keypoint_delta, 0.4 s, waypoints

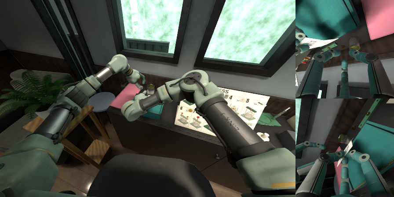R -8 447 495, 28 41 87, -13 91 -39, 0, tips 0 -7 146, 6 4 145, -6 4 145. L -48 423 592, 43 85 32, -86 27 43, 26, tips 0 21 147, 18 -10 147, -18 -11 147. Base. Head 6 43. Camera 608, 0 69 73, 100 0 0

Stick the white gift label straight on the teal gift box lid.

R497543491500486505501487507t500511494i489492492m511492493 L527529488504498498496501502t500500500i500500500m500500500 B500500500
